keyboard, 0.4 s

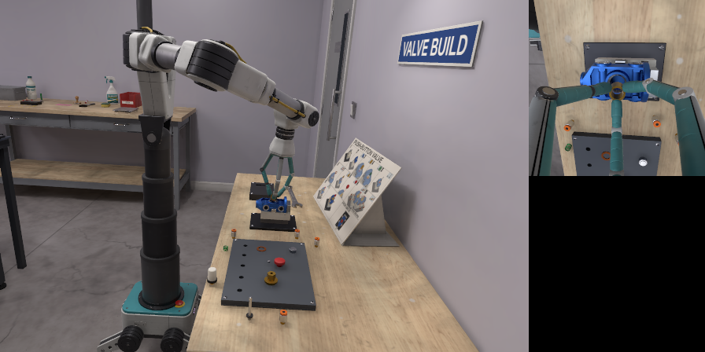R 60 440 1162, -9 99 5, 86 11 -51, 17, tips 0 -14 199, 13 7 199, -13 7 199. Base. Camera 1431, 2 31 95, 100 -6 0

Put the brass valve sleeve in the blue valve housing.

> a1 f7 w4 i1 x15
